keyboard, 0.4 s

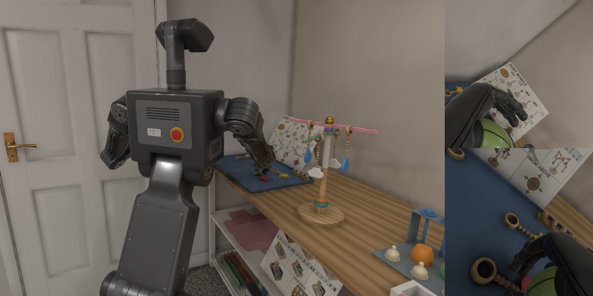R 211 545 1493, 1 100 1, 92 -1 38, 21, tips 15 29 125, 24 65 125, 6 65 125, -10 40 66, -21 39 59. L -64 259 1481, 97 0 -25, -25 2 -97, 30, tips 15 -24 125, 24 -70 125, 7 -69 125, -10 -40 66, -22 -39 59. Base. Camera 1383, 0 27 96, 100 0 0

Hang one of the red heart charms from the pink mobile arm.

R> d1 f16 L> x1
